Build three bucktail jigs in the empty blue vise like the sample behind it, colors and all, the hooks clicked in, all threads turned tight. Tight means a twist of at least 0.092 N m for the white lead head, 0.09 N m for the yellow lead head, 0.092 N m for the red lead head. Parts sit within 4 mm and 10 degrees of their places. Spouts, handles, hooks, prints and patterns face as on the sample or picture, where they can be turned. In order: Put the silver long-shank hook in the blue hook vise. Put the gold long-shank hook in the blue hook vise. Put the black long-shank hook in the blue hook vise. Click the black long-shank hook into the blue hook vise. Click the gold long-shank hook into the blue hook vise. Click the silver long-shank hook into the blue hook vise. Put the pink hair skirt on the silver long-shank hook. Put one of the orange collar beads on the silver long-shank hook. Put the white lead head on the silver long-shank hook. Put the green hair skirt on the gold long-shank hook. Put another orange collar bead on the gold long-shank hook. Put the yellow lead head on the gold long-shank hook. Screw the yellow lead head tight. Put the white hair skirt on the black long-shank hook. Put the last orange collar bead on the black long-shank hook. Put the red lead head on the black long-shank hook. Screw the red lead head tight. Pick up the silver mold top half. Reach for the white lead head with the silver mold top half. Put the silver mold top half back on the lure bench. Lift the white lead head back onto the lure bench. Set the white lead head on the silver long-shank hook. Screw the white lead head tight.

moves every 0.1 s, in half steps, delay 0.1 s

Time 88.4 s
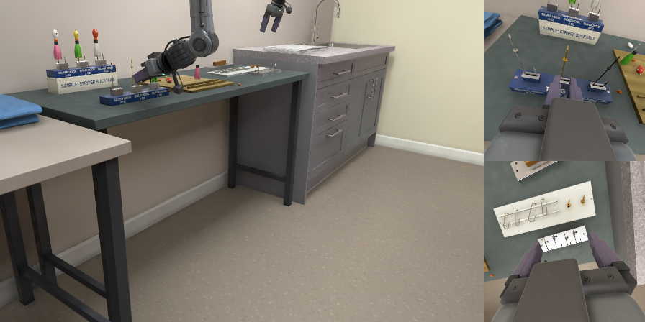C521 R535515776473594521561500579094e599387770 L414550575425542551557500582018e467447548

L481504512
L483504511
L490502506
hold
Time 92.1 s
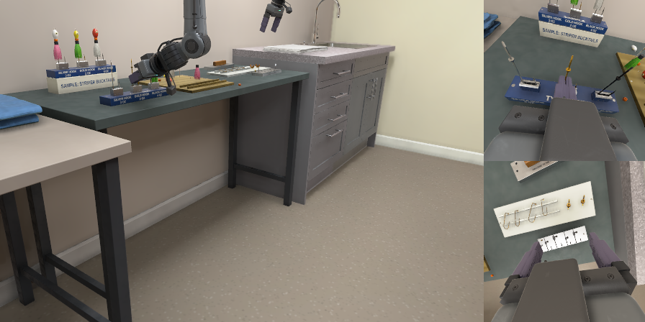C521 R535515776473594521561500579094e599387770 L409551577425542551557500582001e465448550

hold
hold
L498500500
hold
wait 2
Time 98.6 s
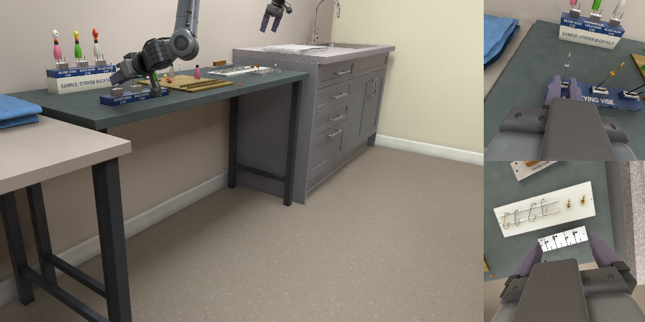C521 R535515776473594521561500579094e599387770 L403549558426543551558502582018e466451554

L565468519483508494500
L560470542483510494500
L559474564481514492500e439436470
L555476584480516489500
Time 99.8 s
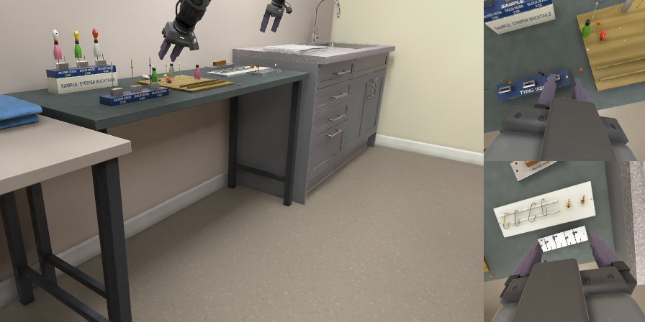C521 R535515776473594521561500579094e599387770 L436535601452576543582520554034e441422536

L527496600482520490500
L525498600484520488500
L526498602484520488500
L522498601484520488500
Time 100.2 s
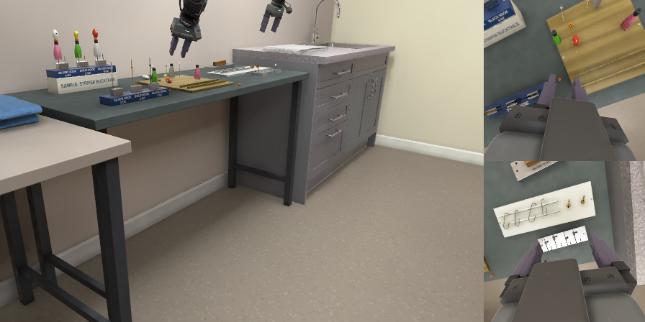C521 R535515776473594521561500579094e599387770 L441534624465585539590520538034e438429542

L524500602484522488500
L522502601487522487500
L522504601487522487500
L521504601487522487500
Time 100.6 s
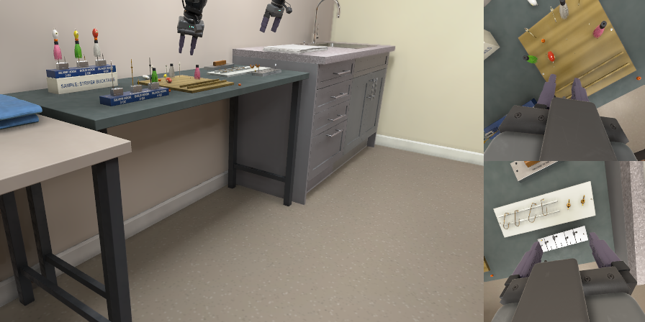C521 R535515776473594521561500579094e599387770 L447534646479592533597515521034e437440552

L521508601487522487500
L520510595489522487500
L518512584490520488500
L514514565490516490500e526542584
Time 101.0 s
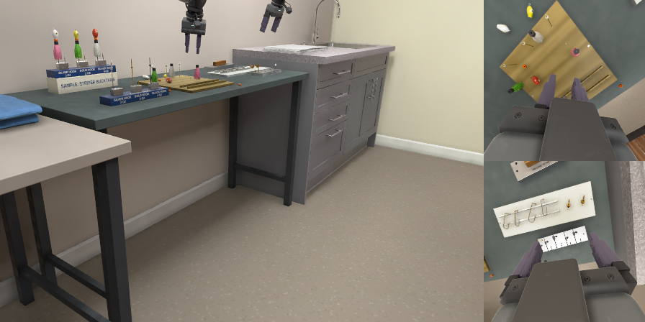C521 R535515776473594521561500579094e599387770 L451535669492596526600508504034e442454570

L511516543494512492500
L506516528497508493500
L506516520497506495500
L505512515497504497500
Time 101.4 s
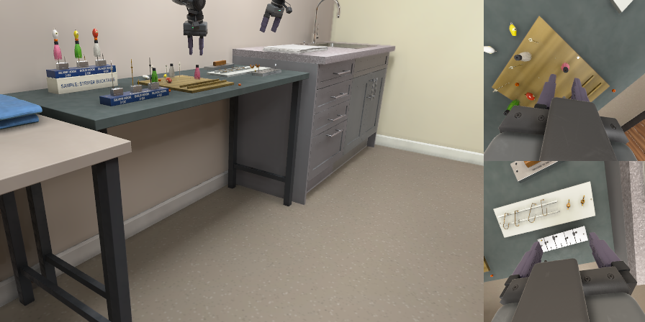C521 R535515776473594521561500579094e599387770 L453539679500598522600501494034e445461584

L502506509
hold
hold
hold
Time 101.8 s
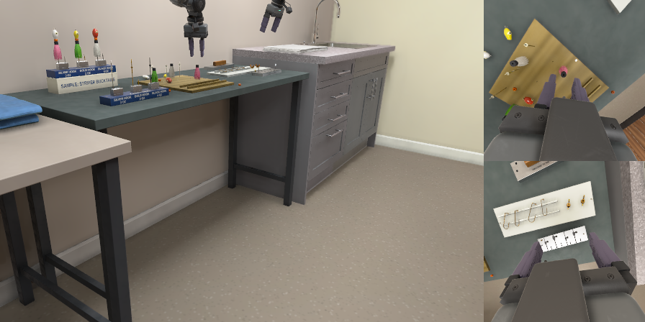C521 R535515776473594521561500579094e599387770 L453540682502598521600500492034e446462588

hold
L500510500
L500520502
L497532503
L499540504502502500500
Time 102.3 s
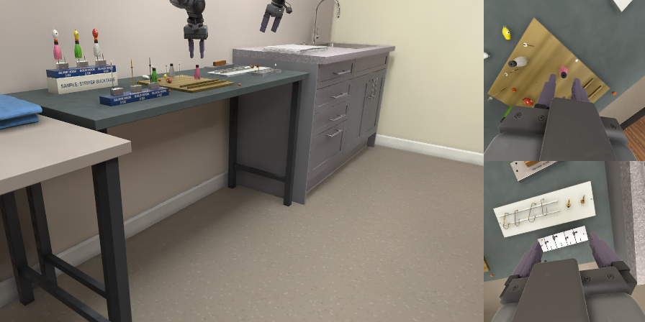C521 R535515776473594521561500579094e599387770 L453542682502598521600500492034e446462588

L499538504
L500528502
L500522502
L500518502
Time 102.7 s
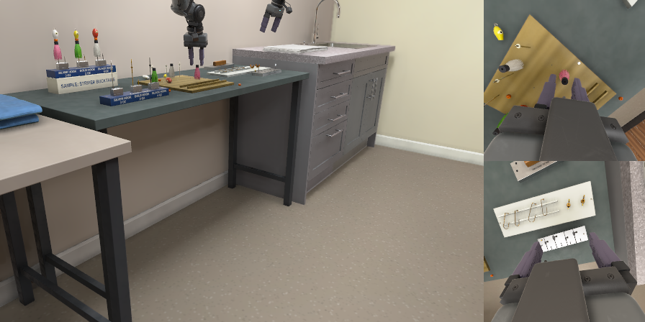C521 R535515776473594521561500579094e599387770 L453550683502598521600500491034e445462590

hold
L502502500
hold
L500500500500500500476
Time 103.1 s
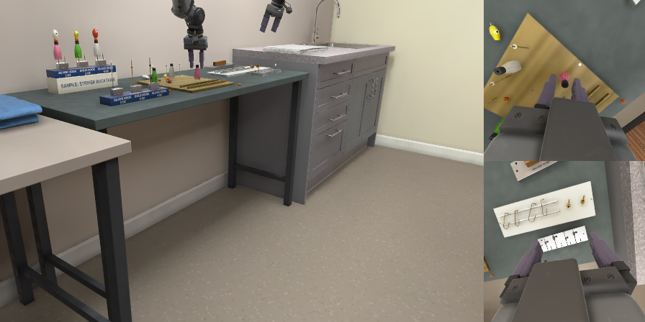C521 R535515776473594521561500579094e599387770 L453552683502598521600500492034e445462591

hold
hold
hold
hold
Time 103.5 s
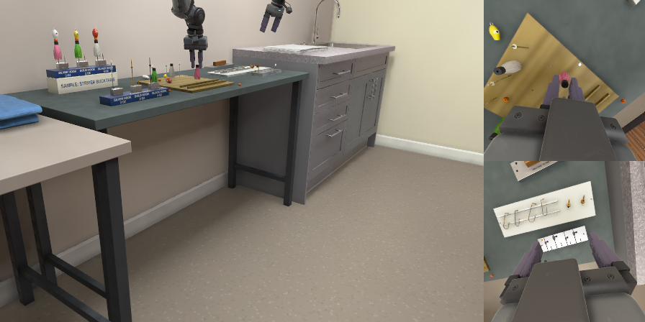C521 R535515776473594521561500579094e599387770 L453552683502598521600500492015e445462591

hold
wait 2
L500488500
L499474496
L492460480498508500500
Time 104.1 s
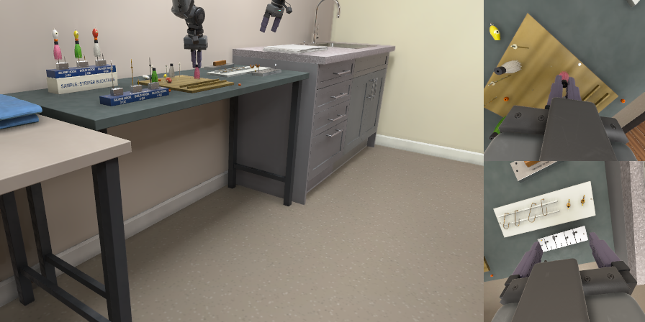C521 R535515776473594521561500579094e599387770 L453551683502598521600500492012e445462591

L484450462498520502500
L472452441497528503500
L466458423495532503500
L462464414494534501500
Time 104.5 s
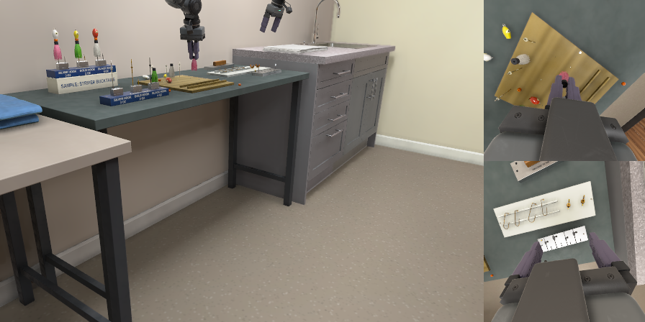C521 R535515776473594521561500579094e599387770 L450541675503598520598501479012e442459583

L461466416496536501500
L462468414496536501500
L462470412496536501500
L460472413498536502500
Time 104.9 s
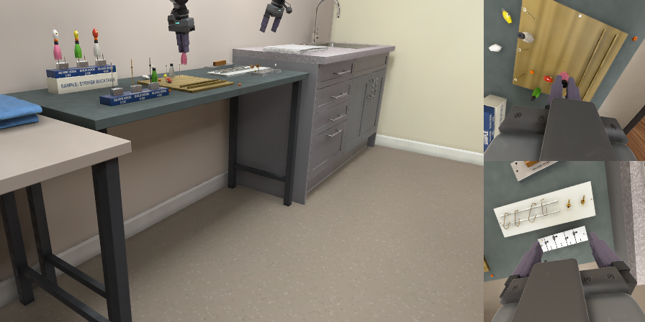C521 R535515776473594521561500579094e599387770 L442534656506599515589502454012e434450570

L460472413498534502500
L462472412496534499500
L462474414496536499500
L460474413498536500500
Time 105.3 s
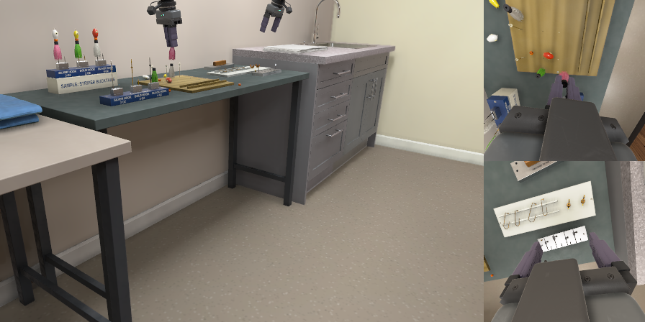C521 R535515776473594521561500579094e599387770 L433527637509599511573501432012e426436557

L460474411498534500500
L462476412498534498500
L460476411498536498500
L460476411498536498500
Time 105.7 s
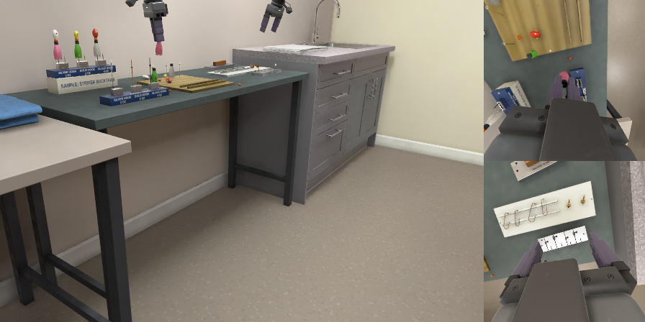C521 R535515776473594521561500579094e599387770 L424521617512599507552499415012e422418547

L460478411498534498500
L460480411500534498500
L460480411500536498500
L460480411501536496500
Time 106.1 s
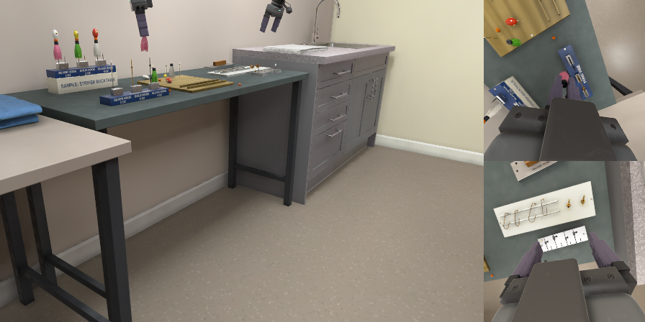C521 R535515776473594521561500579094e599387770 L416517598515599502527498404012e419400541

L461482409501534496500
L461482409501534496500
L460486411501536496500
L463492416501534496500
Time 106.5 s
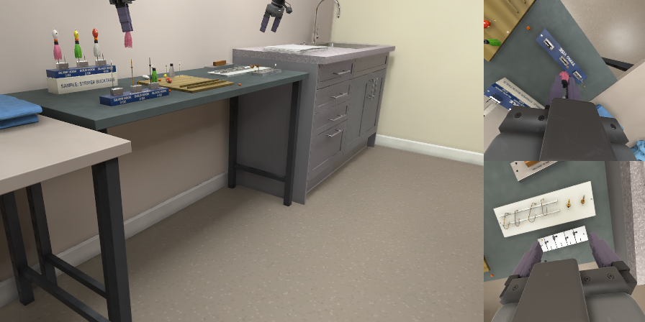C521 R535515776473594521561500579094e599387770 L407512578518598499500499400012e418385540

L468500425501530496500
L475508445501522496500
L485516468500514498500
L495520487
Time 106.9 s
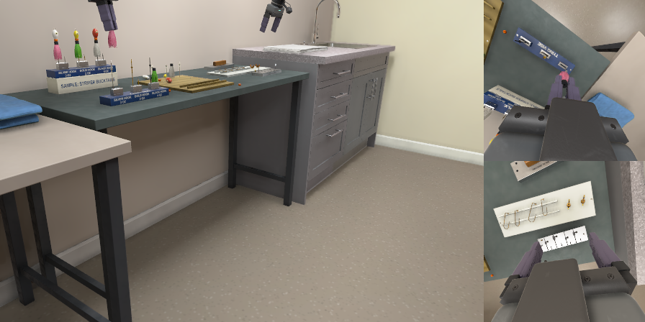C521 R535515776473594521561500579094e599387770 L400512562520598495478500402012e418381540

L499518496
L500512500
hold
L500500500
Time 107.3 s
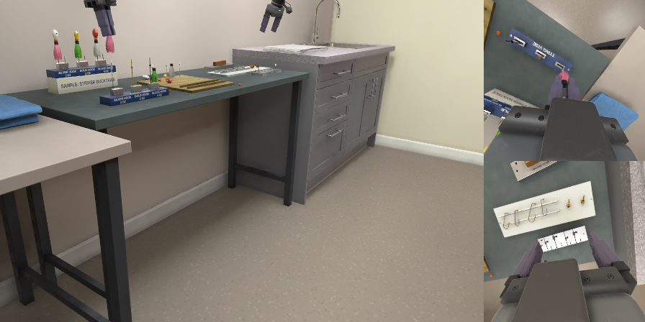C521 R535515776473594521561500579094e599387770 L399516560521598495476500403012e418385540

hold
hold
hold
L498510500
L498522500500502500500
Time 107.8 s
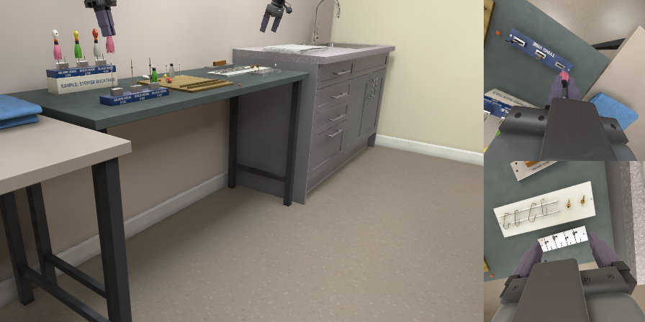C521 R535515776473594521561500579094e599387770 L399516560520598495476500403012e418385540

L498536502
L498548502
L500558500
L500560500
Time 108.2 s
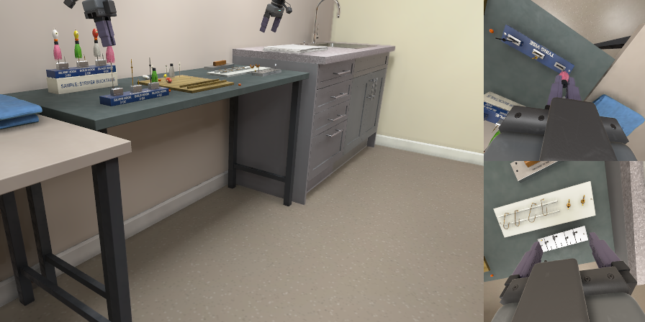C521 R535515776473594521561500579094e599387770 L398525560520598495475500403012e419394540

L500546500
L500528500
L498518500
L500516500
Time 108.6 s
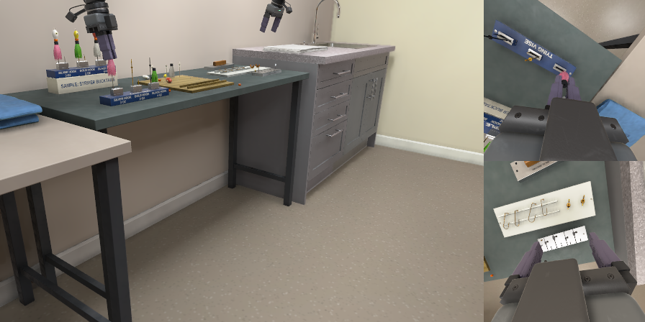C521 R535515776473594521561500579094e599387770 L398534560520598495475500403012e421405541

hold
hold
hold
hold
L500510500
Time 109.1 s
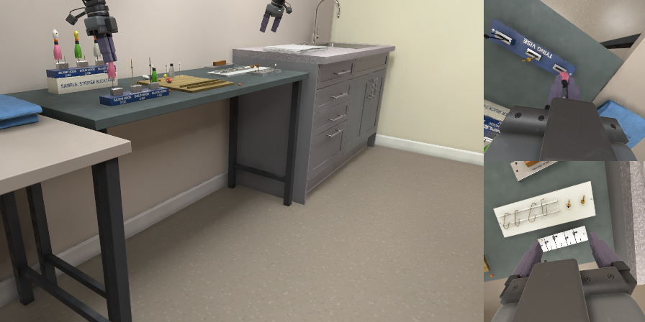C521 R535515776473594521561500579094e599387770 L398535560520598495475500403012e421407541

L500520500
L500524500
L500522500
L500514502
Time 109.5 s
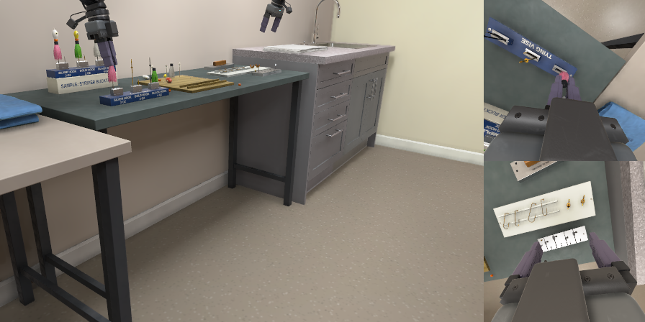C521 R535515776473594521561500579094e599387770 L398539560520598495475500403012e422410542

hold
hold
hold
L500500500500500500520
hold
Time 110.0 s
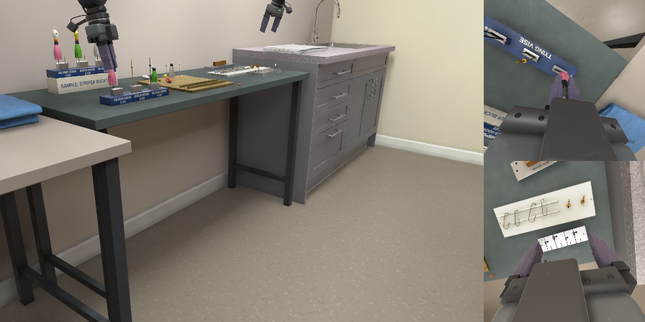C521 R535515776473594521561500579094e599387770 L398541560520598495475500403012e422412543

hold
hold
hold
hold
hold
